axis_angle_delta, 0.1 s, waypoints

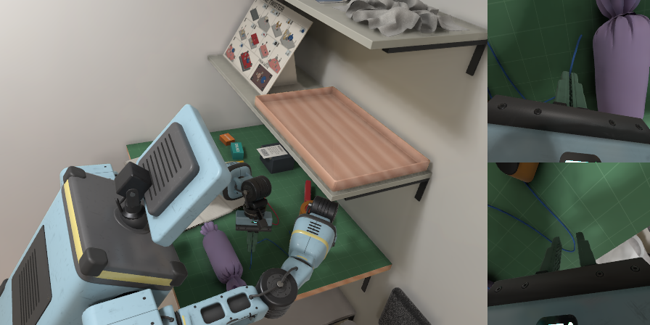R 681 -64 874, 7 9 -99, 86 -51 1, 26. L 504 22 884, -9 -22 -97, -91 42 -1, 2. Base. Camera 25 -762 1861, 39 72 -58, 90 -43 7

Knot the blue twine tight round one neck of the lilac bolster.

right position: 0.0 0.0 -2.1; rotation: 0.98 -0.13 0.14 0.4
left position: 0.0 0.0 0.0; rotation: 0.09 0.06 0.99 0.6; gripper: 0.0
base: 0.0 0.0 0.0
